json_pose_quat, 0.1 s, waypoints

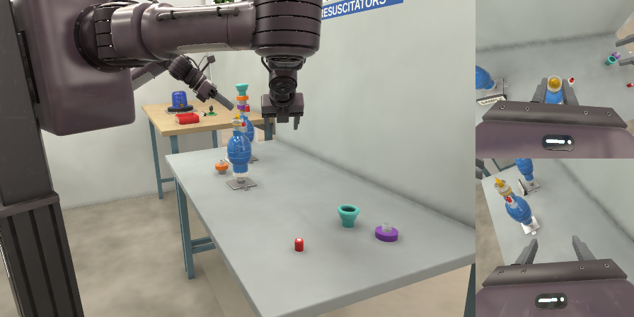R 537 -188 974, 52 48 -71, 68 -73 0, 70. L 562 66 1014, 58 -48 -66, -64 -77 0, 29. Base. Camera -222 -836 1172, 64 72 -28, 73 -68 -6
{"right": {"position": [0.537, -0.188, 0.974], "rotation": [0.139, -0.861, -0.337, -0.355], "gripper": 0.070}, "left": {"position": [0.562, 0.066, 1.014], "rotation": [0.141, 0.855, -0.311, 0.390], "gripper": 0.029}, "base": [0.000, 0.000, 0.000]}

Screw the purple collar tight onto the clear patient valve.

{"right": {"position": [0.541, -0.249, 0.934], "rotation": [0.119, -0.877, -0.370, -0.283]}, "left": {"position": [0.554, 0.077, 1.011], "rotation": [0.183, 0.813, -0.339, 0.436], "gripper": 0.058}}
